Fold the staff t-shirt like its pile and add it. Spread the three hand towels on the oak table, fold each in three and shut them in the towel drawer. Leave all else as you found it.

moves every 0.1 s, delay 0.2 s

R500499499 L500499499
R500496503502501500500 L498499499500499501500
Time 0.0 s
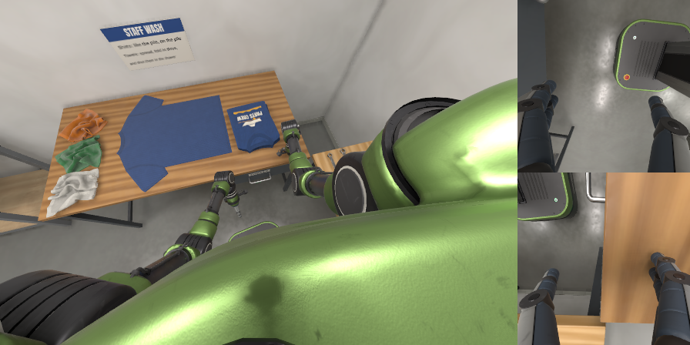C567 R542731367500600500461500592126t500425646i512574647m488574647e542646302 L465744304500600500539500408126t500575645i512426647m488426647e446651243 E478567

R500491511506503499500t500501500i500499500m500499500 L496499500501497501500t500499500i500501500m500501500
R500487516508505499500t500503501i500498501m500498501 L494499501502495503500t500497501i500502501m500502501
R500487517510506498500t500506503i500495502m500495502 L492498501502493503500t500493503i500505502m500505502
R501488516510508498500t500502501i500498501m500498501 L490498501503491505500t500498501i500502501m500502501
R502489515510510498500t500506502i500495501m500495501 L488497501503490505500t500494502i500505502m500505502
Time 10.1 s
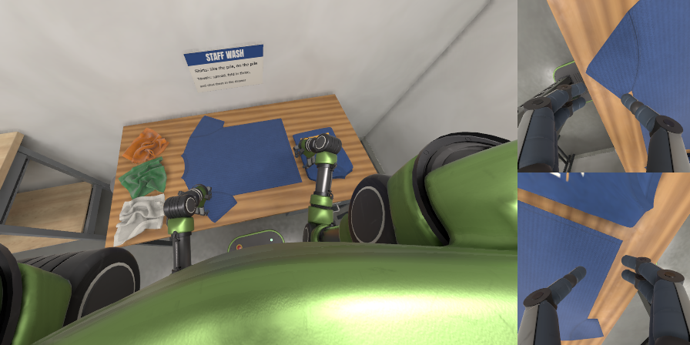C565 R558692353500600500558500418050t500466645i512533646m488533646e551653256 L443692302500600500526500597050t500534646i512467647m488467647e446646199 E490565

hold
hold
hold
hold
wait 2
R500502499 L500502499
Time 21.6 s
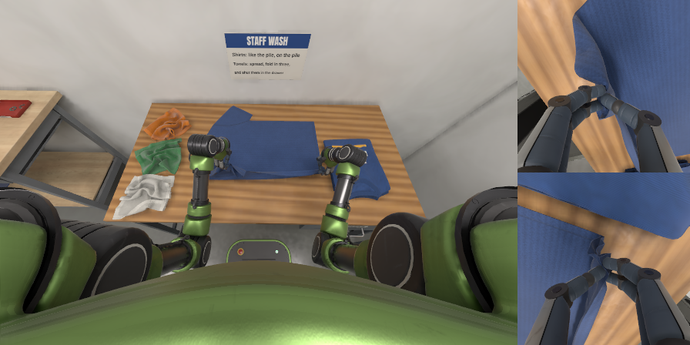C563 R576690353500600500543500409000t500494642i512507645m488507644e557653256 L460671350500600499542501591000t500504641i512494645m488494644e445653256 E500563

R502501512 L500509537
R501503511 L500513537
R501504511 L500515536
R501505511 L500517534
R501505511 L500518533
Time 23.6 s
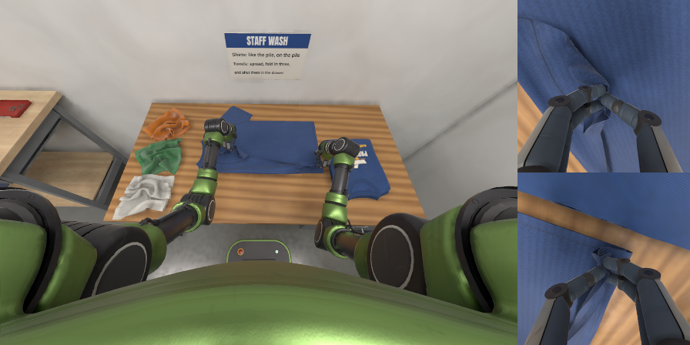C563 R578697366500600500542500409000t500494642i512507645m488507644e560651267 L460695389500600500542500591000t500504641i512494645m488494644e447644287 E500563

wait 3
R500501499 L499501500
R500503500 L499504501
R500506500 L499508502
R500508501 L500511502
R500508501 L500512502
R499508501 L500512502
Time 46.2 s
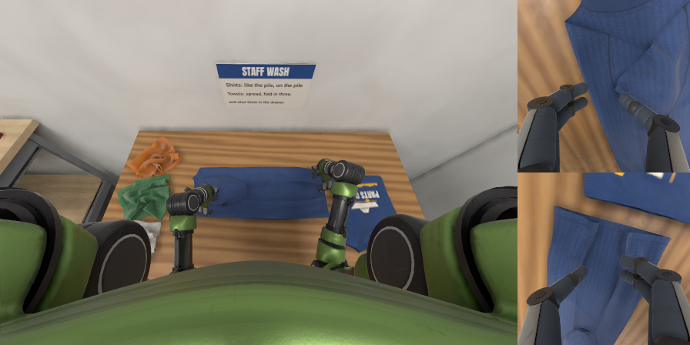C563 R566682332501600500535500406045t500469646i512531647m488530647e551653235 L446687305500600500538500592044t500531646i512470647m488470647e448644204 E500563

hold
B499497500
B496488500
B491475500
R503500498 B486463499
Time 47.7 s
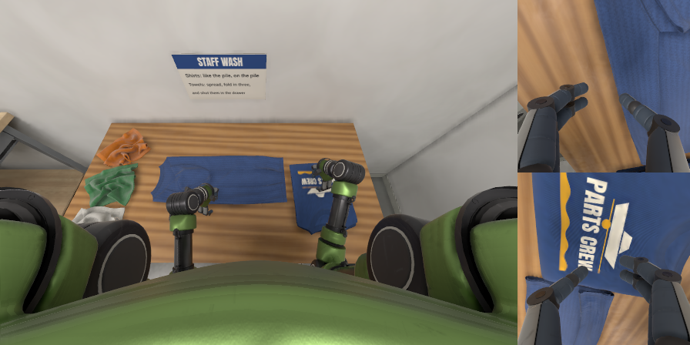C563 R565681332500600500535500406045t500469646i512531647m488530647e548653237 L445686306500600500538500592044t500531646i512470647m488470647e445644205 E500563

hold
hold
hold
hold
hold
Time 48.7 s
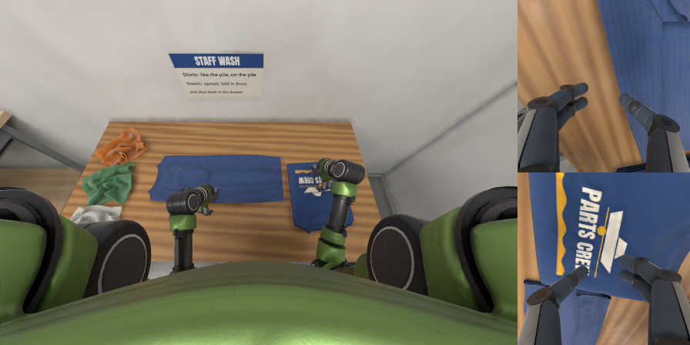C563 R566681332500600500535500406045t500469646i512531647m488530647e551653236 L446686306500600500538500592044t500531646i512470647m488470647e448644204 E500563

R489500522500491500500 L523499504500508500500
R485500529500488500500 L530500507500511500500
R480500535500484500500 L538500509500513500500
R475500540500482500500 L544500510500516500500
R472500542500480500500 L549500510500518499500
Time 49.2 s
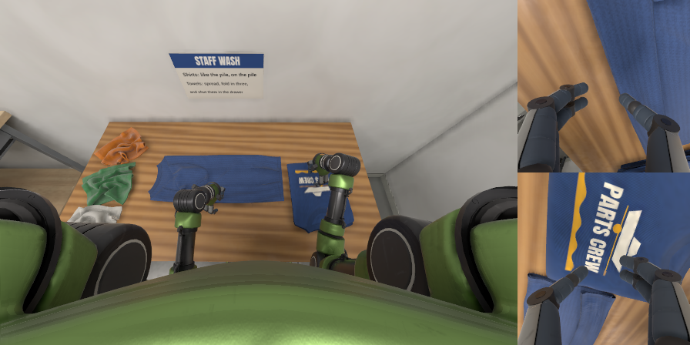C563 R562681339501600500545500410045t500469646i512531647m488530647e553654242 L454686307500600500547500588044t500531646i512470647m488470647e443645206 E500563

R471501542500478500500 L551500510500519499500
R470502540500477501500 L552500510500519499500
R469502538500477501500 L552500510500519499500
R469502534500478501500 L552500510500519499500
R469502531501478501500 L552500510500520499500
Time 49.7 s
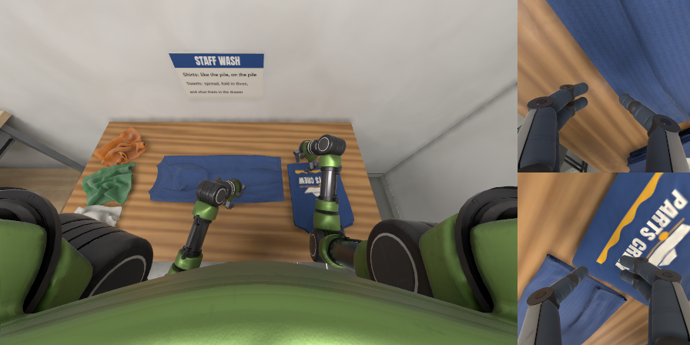C563 R550682356501600500569499428045t500469646i512531647m488530647e555653260 L474687312499600500568500574044t500531646i512470647m488470647e435649218 E500563

R469503528501478500500 L551501510500520499500
R468504524501478500500 L550501510500520499500
R468505521500478500500 L549501509500519499500
R468506518500478501500 L549502509500519499500
R469510514500478501500 L547505509500518499500
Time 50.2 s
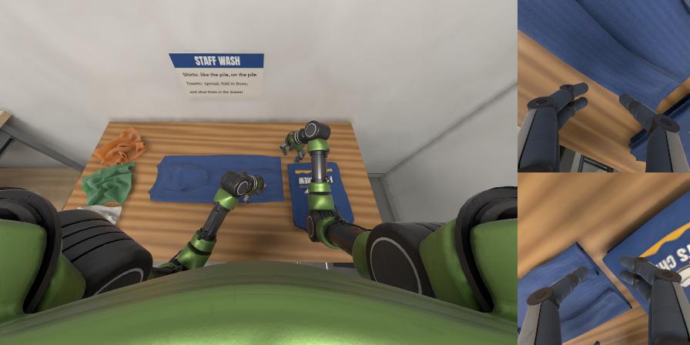C563 R537684369501600500588499453045t500469646i512531647m488530647e554649275 L495687317500600500586500551044t500531646i512470647m488470647e437653234 E500563

R469516511500479501500 L545509508500516498500
R472521508500481500500 L539515507500514497500
R475524506500484500500 L534519505500511497500
R480523503501487500500 L526519504500509497500
R485519501501490501500 L519516503501506498500
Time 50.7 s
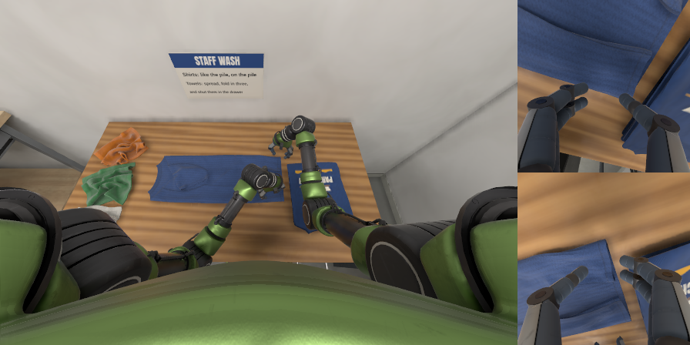C563 R524690374501600499598499482045t500469646i512531647m488530647e550645285 L514691321501600500595499530044t500531646i512470647m488470647e445654247 E500563

R491512500 L512510502501504498500
R496506499500497500500
R498501499
L500500499500500500500
hold
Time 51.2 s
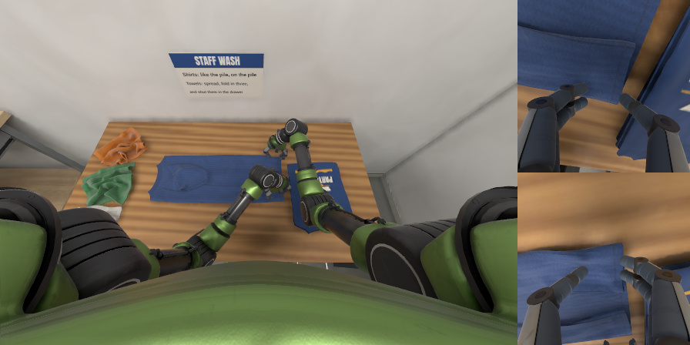C563 R520696375500600500600500493045t500469646i512531647m488530647e548644288 L520696322504600500597496523044t500531646i512470647m488470647e448654250 E500563

hold
R500503500 L500502499
R501506500 L500506498
R501510499 L500510498
R501512499 L501513497
R501515499 L501515497
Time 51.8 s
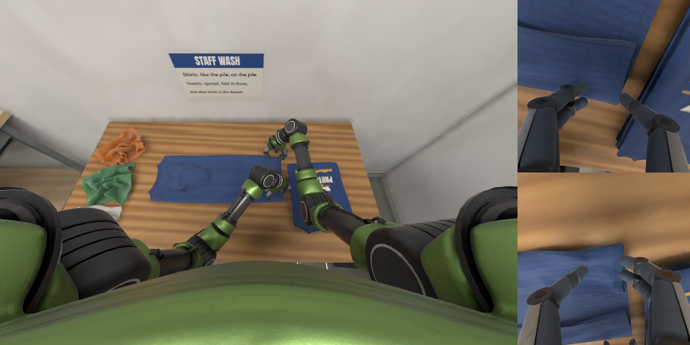C563 R519698375501600500600499493045t500469646i512531647m488530647e548644288 L521697322504600500597496523044t500531646i512470647m488470647e448654251 E500563

R501515500 L501515497
R501513500 L501514497
R501510500 L501511498
R501507499
hold
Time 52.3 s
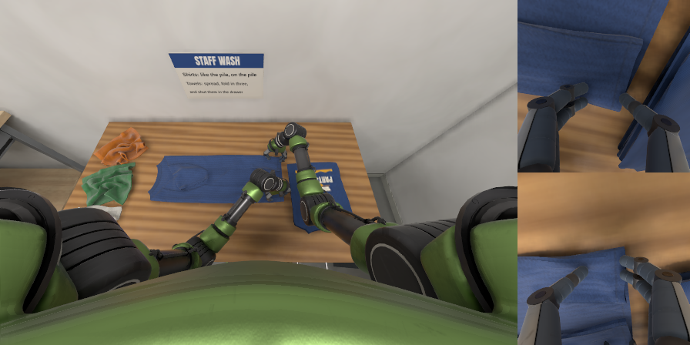C563 R520703375501600500600499493045t500469646i512531647m488530647e548644288 L521703321504600500597496523044t500531646i512470647m488470647e448654250 E500563

Li500499500
Lt500501500
Lt500501500i500499500
R500502499 L500502499t500501499
Rt500499500
R500503499 L500503499
Rt500503499i500499500m500498500 L499503499t500498499i500501500m500502499
R499503499t500508498i500495499m500494499 L498503499t500492499i500506500m500507499
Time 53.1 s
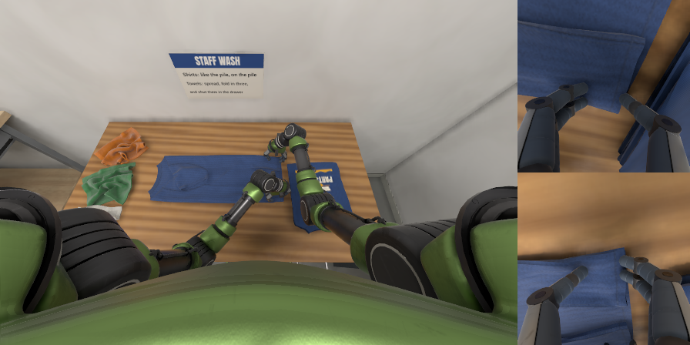C563 R520705376501600500600499493045t500468645i512530646m488530646e549644289 L521705321503600500597497523045t500532645i512470646m488470647e448654250 E500563

R498503499t500516496i500489498m500489498 L497503499t500484496i500512498m500512497
R497503499t500522493i500482496m500482496 L497503499t500477493i500518496m500518495
R497503499t500521492i500482495m500482495 L497502499t500479492i500518495m500518495
R497502499t500512496i500488497m500488497 L498501498t500489497i500511498m500511498
R497500499t500502501i500496500m500496500 L498500498t500499502i500504501m500504501
R497499499t500497504i500501503m500500502 L498499498t500504504i500500502m500499502
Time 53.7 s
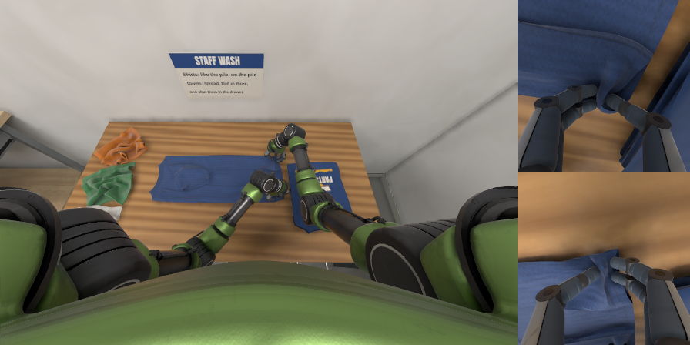C563 R520705376501600500600499493008t500490639i512514643m488515643e548644289 L520705321503600500597497523006t500509639i512485643m488487642e447654250 E500563

R497499499t500496504i500503503m500501502 L497499498t500505504i500498502m500498502
R497500499t500493504i500505503m500504503 L497500498t500508503i500495502m500495502
R497501499t500491504i500507503m500506503 L497500499t500509504i500493503m500493503
R497501499t500491503i500507502m500506502 L497501499t500508503i500493503m500493503
R497502499t500495502i500504502m500504502 L496501499t500503502i500495503m500496502
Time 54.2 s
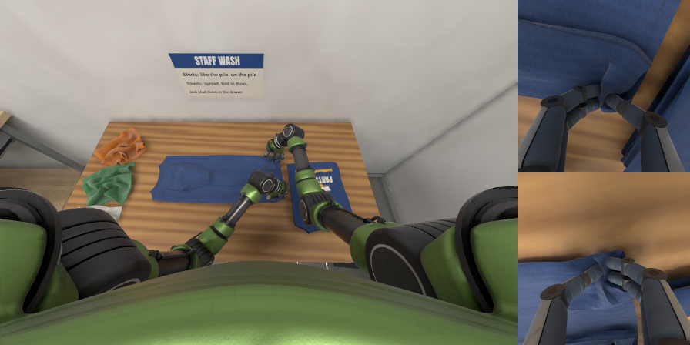C563 R518705376501600500600499493007t500488642i512513644m488513644e548644289 L519705321504600500597496523007t500512642i512488644m488488644e446654249 E500563

R497502499t500497502i500504502 L496502498t500501501m500496502
R497502499t500501500i500500501m500500501 L496502498t500498499i500499501m500501500
R497502499t500509497i500494498m500494498 L496502498t500491497i500504499m500506498
R497503499t500517492i500487495m500487495 L496502499t500483493i500510497m500512496
R497502499t500521489i500483493m500483493 L496501499t500479490i500514495m500516494
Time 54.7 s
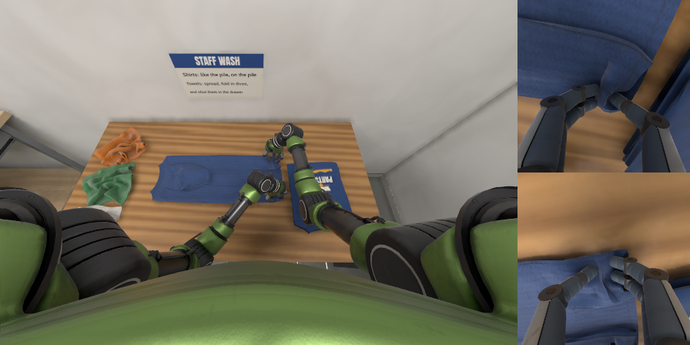C563 R517705376501600500600499493017t500483645i512517646m488517646e547643290 L518705321504600500597496523015t500518645i512486645m488485646e446654248 E500563

R497501499t500516492i500486495m500485495 L497501499t500483491i500513494m500514494
R497500499 L497500498t500487493i500512495m500512495
R497500499i500488495 L497500498t500486493i500512495m500512495
R496500499t500513494i500487495m500488495 L497500499
L497500499m500512495
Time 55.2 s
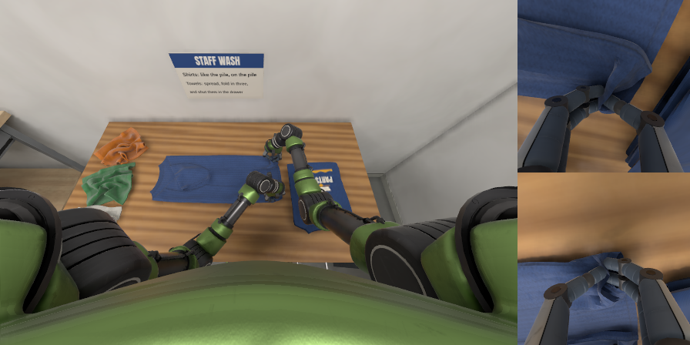C563 R516705376501600500600499493000t500495640i512508644m488508643e547643289 L517705320504600500597496523000t500507641i512492643m488493643e445654247 E500563

Rt500514493 Lt500485493i500512495
Ri500487494m500487495
Lm500513494
Lt500485492i500513494
Ri500486494m500487494
hold
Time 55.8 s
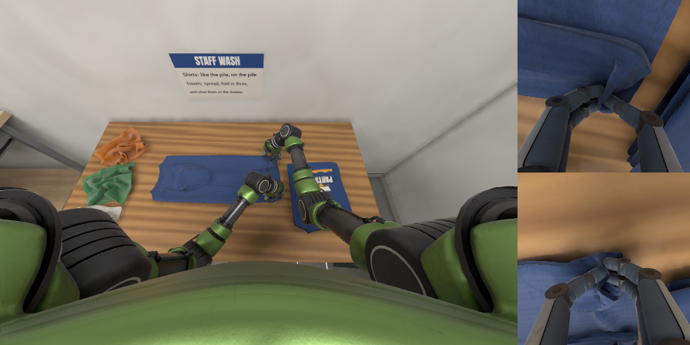C563 R515705376501600500600499493000t500495641i512507644m488507644e547643290 L516705320504600500597496523000t500506641i512492644m488493644e445654247 E500563

Rt500515492
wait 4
R499496499 L499496499
R498491499 L498491499500500501500
R496485499 L496485500
R494479499 L495479500500500502500
R492473500 L493472500500500502500
R491468500 L491468499500500503500
R489464500502500500500 L489465499502500502500
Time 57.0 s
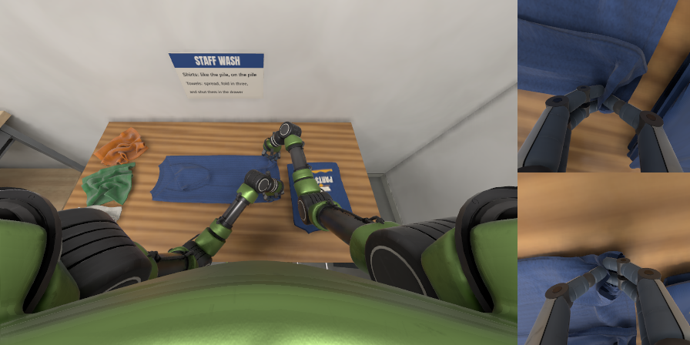C563 R514701376501600500600499493000t500495641i512507644m488507644e546643289 L515701320503600500597498523000t500506641i512493644m488493644e445654247 E500563

R487462499503500500500 L487463498503500501500
R485462499503500500500 L485463498503500500500
R484463499503500500500 L484463498503500500500
R483463499504500500500 L482464498503500501500
R481464499504500500500 L481465498504500501500
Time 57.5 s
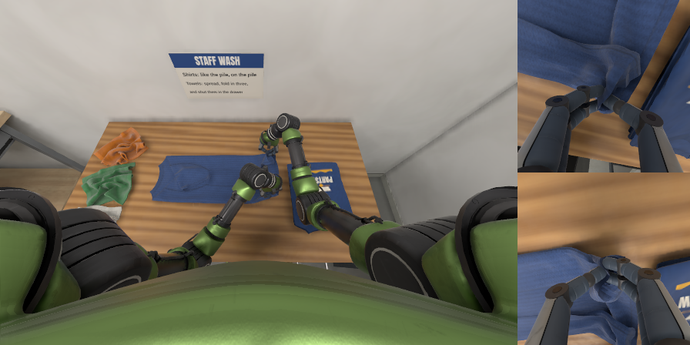C563 R509687376501600502600500493000t500495641i512507644m488507644e545643289 L511687320501600503597499523000t500506641i512492644m488493644e445654246 E500563

R480465499504500500500 L480466498
R479466499503500501500 L479466498503500500500
R477467499503500501500 L478467498503500500500
R476468499503500500500 L477468498504500500500
R475469499503500500500 L476470498
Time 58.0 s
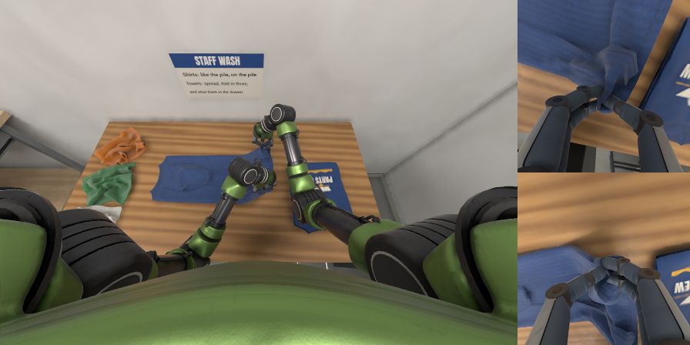C563 R502673376500600508600500493000t500495641i512507644m488507644e542642291 L503673319500600507597498523000t500506641i512492644m488493644e444654245 E500563

R476471499503500500500 L475472498503500501500
R477475498503500500500 L477475498503500501500
R480479499 L480479498
R483483499502500500500 L484483498502500500500
R487487499 L487487499
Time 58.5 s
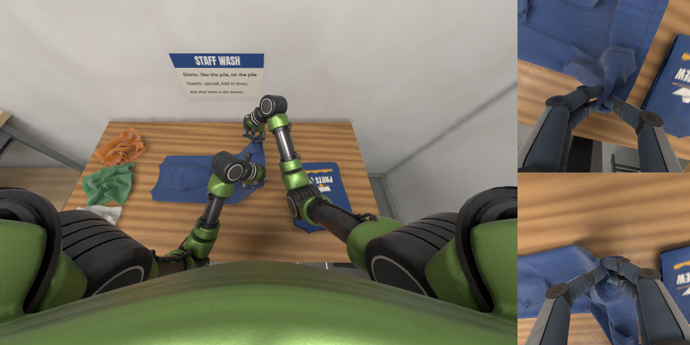C563 R492660376500599512600501493000t500495641i512507644m488507644e537639294 L493660319500599512597497523000t500506641i512492644m488493644e444654244 E500563

R492492499 L492492499
R496495499
hold
hold
hold
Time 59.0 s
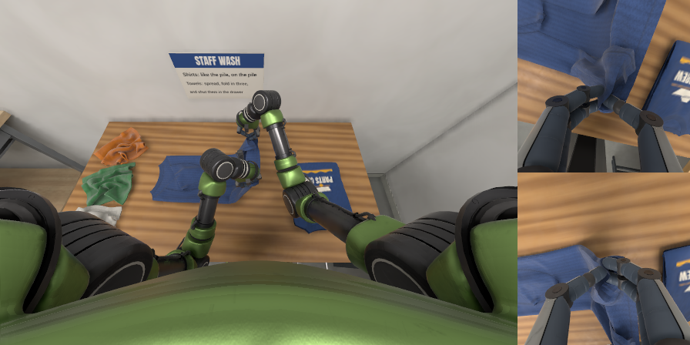C563 R487656376500599514600501493000t500495641i512507644m488507644e534638295 L488656319500599514597497523000t500506641i512493644m488493644e444654245 E500563

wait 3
R501499499 L501499499
hold
hold
B500502500
B500509500
B500519500
B500529500
R495500498 B500538501
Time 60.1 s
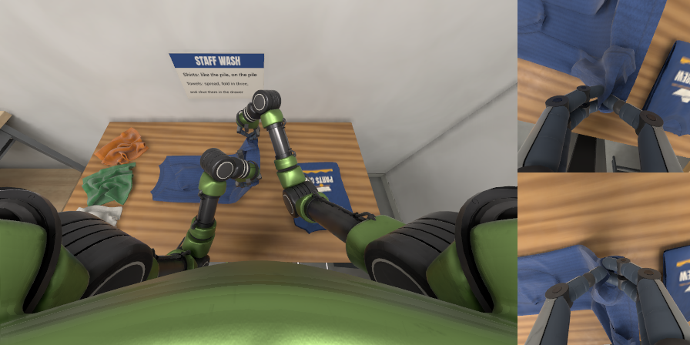C563 R486655376500599513600501493000t500495641i512507644m488507644e533638295 L487655319500599514597497523000t500506641i512493644m488493644e443654245 E500563

B500547501
B500554501
B501558500
B501561500
B500564501
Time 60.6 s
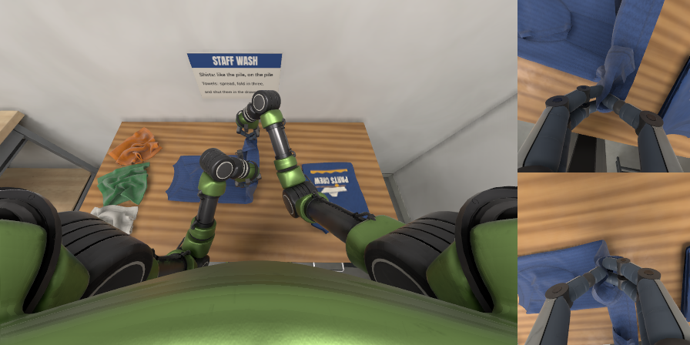C563 R486656376500599514600501493000t500495641i512507644m488507644e533638295 L487655319500599514597497523000t500506641i512493644m488493644e443654245 E500563

B500565501
B500564501
B500561501
B500557501
B501551500
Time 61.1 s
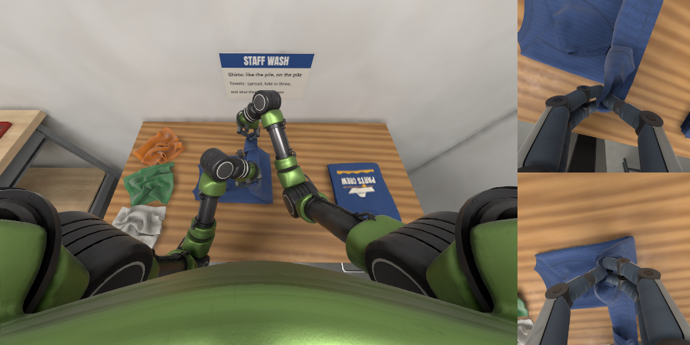C563 R487656376500599514600501493000t500495641i512507644m488507644e531638295 L488655319500599514597497523000t500506641i512493644m488493644e440654245 E500563

B501544500
B500536500
B500527500
B500517500
B500508501
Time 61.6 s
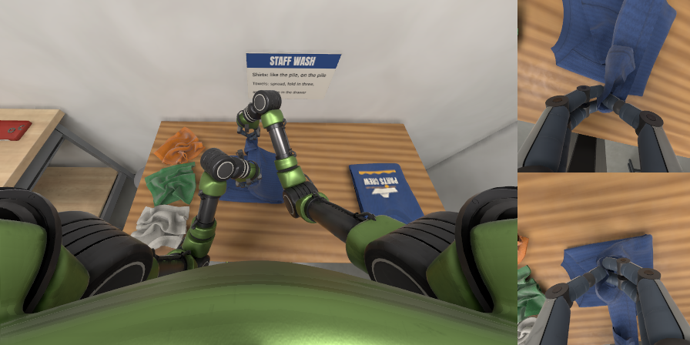C563 R488656376501599513600500493000t500495641i512507644m488507644e535638295 L489655319500599514597496523000t500506641i512493644m488493644e445654245 E500563

hold
hold
hold
hold
hold
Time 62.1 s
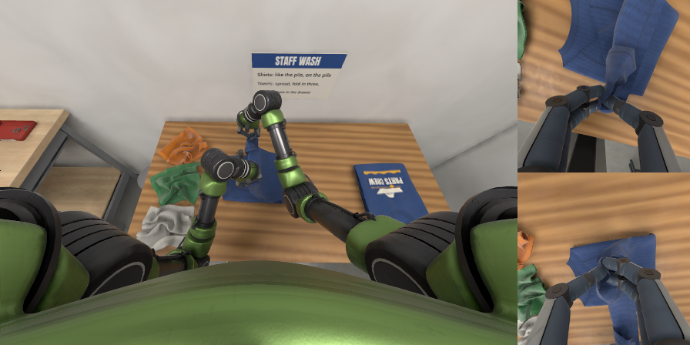C563 R487656376500599513600501493000t500495641i512507644m488507644e534638295 L488655319500599514597497523000t500506641i512493644m488493644e444654245 E500563

hold
hold
R499504499 L499504498
R496509500499500500500 L495509498499500500500
R491516500498500500500 L490516497498500500500
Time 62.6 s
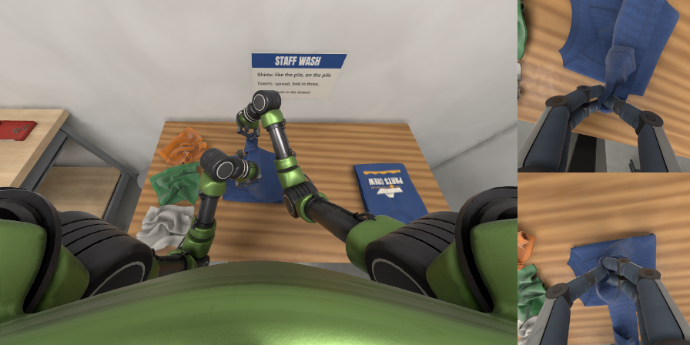C563 R487656376500599514600501493000t500495641i512507644m488507644e534638295 L488655319500599514597497523000t500506641i512493644m488493644e444654245 E500563

R487521501498500500500 L486522497498500500500
R485527502497500500500 L484528496497501500500
R483531502 L483531496497501500500
R483534501497501501500 L483533496497501500500
R484535501497501501500 L484535497497500501500
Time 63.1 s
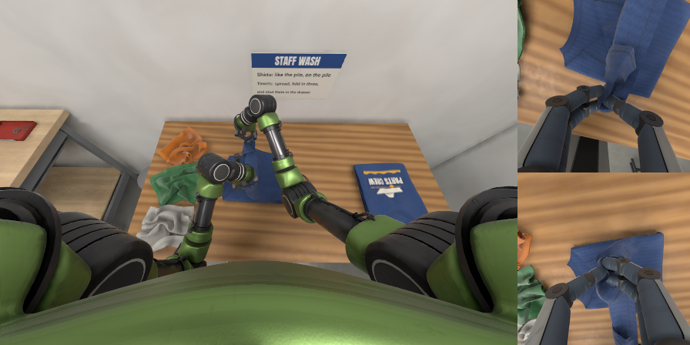C563 R483662376500599511600500493000t500495641i512507644m488507644e533638295 L484662318500599511597497522000t500506641i512493644m488493644e442654239 E500563

R486535501497500501500 L485535497497500501500
R486535501497500500500 L485536497496500501500
R487535500497500500500 L486536498496500500500
R487535500496500500500 L487537498496500500500
R489534500 L489535498497500500500
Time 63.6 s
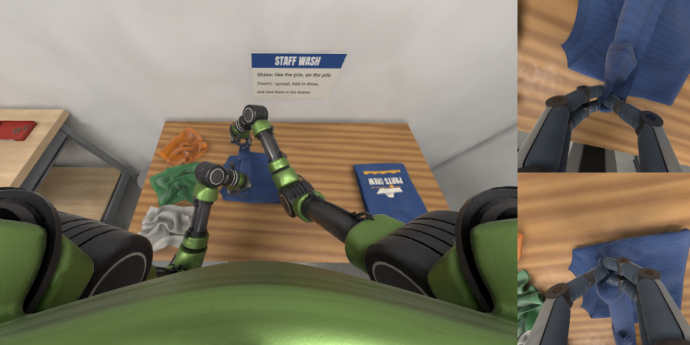C563 R476677377500600506600500492000t500495641i512507644m488507644e531637296 L477677317500600506598499522000t500506641i512493644m488493644e441653232 E500563

R491531500497500500500 L490532499497500500500
R493525500 L492526499
R495519500498500501500 L495519499
L497511499499500500500
R499505499 L499505498
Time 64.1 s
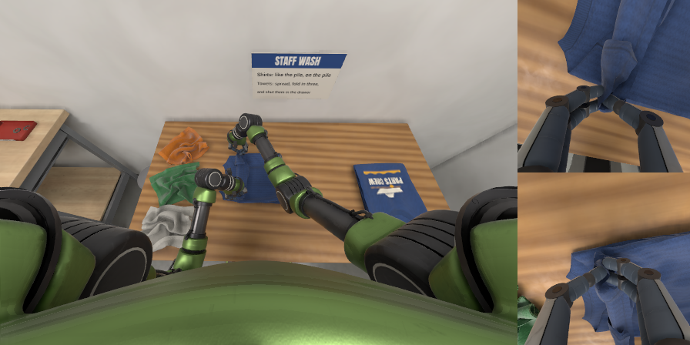C563 R472691378501600501600499492000t500495641i512507644m488507644e528634298 L472691317500600501598500522000t500506641i512493644m488493644e441652229 E500563

hold
hold
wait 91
R500502499 L500502500
R500505498 L500505500
R499508498 L499508501
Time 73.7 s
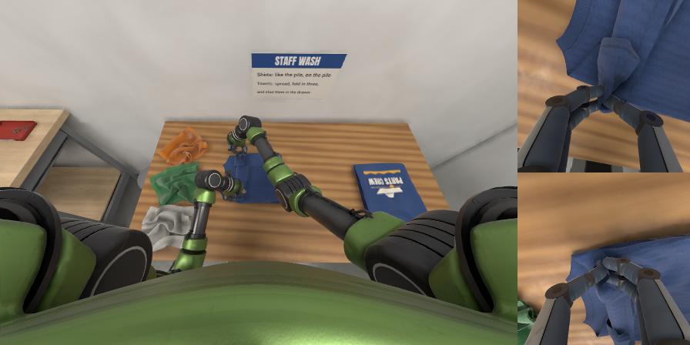C563 R471694378500600500600500492000t500495641i512507644m488507644e528633299 L471694316500600500598500522000t500506641i512493644m488493644e441652228 E500563

R498510497 L498510501
R498511497 L498511501
R498511497 L498512501
R498510497 L498511501
R498508498t500513493i500488494 L498509500t500486493i500512495
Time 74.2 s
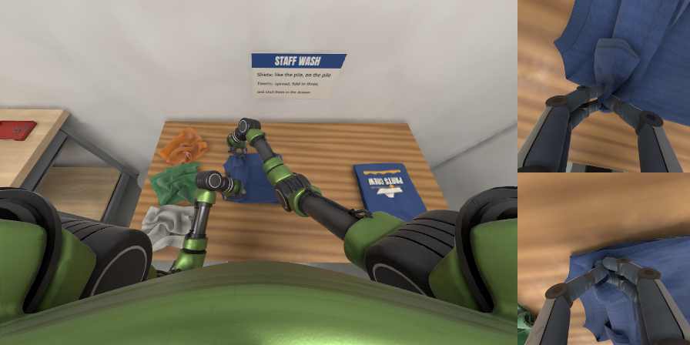C563 R470698377500600500600500492000t500495641i512507644m488507644e527633299 L471697317500600500598500522000t500506641i512493644m488493644e442652228 E500563

R499505498t500511495i500490495m500490496 L499505500t500487493i500511495m500512495
Rt500509496i500491496m500491497 Lt500488494i500511496m500511495
Rt500505498i500494498m500494498 Lt500492497i500507498m500507497
R500500499t500495502i500502500m500502500 Lt500503502i500498501m500498501
R499500499t500489504i500507502m500508502 L500500499t500509504i500493502m500493502
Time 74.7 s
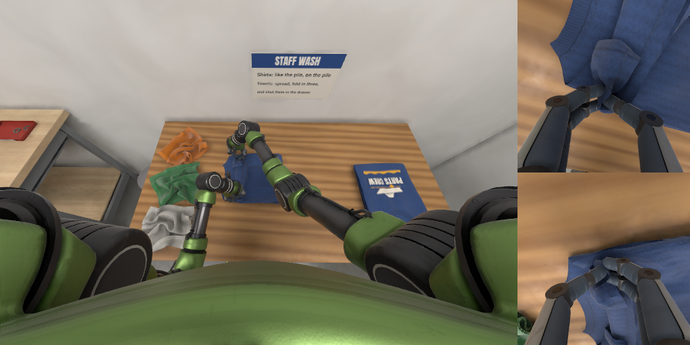C563 R469701377500600500600500492000t500495641i512507645m488507644e527633299 L470701317500600500598500522000t500506641i512492644m488493644e442652228 E500563

R497500499t500488504i500509502m500509502 L499500499t500512504i500491502m500490502
R497500499t500489503i500509502m500511502 L497500499t500514503i500490502m500490502
R497499500t500494501m500509502 L497500498t500511502i500495501m500495501
R497499500t500495500i500507500m500510501 L497500498t500511501i500495500m500496500
R497499499m500509501 L497500498t500509500i500496500m500496500
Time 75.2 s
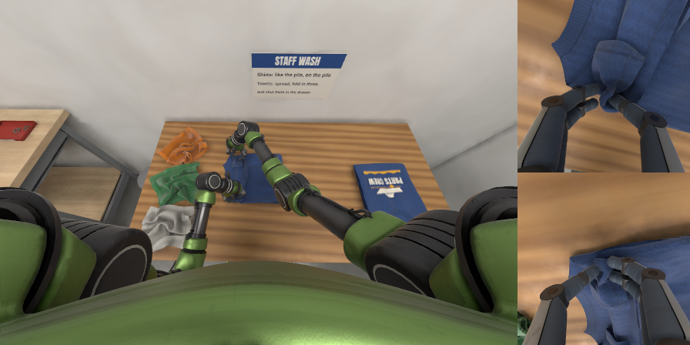C563 R468701377500600500600500492015t500483645i512515647m488515646e526632300 L469701317500600500598500522016t500517645i512484646m488484646e442652228 E500563

R497500499t500496500i500505500m500509500 L497500499t500509500i500495500m500495500
R497500499m500507500 L496500499i500497500
R493500498 L493500501t500503500
R487500497t500498500m500503500 L488500502500501500500t500501500i500499500
R483500496m500501500 L484500504t500497499i500503499m500503499
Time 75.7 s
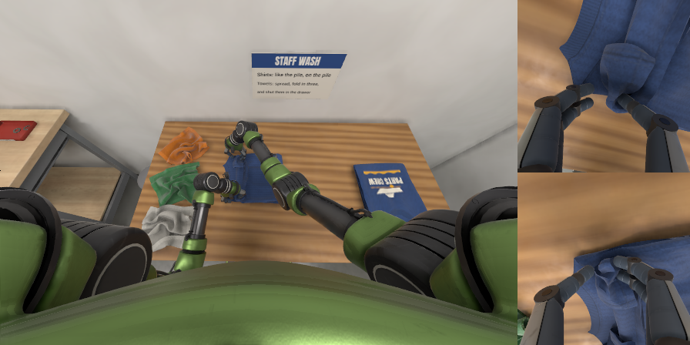C563 R467701377500600500600500492030t500477646i512522647m488526647e525631300 L468701317500600500598500522035t500529646i512478647m488478647e442652227 E500563

R481500496m500499500 L482501505500502500500t500491498i500506498m500507498
R481501496m500498500 L481501505t500486496i500510497m500510497
R482501496i500501500m500497500 L481500504t500488497m500508498
R482500496m500497500 L481500504500501501500t500503502i500493502m500493502
R482499495t500499500m500497500 L482499504
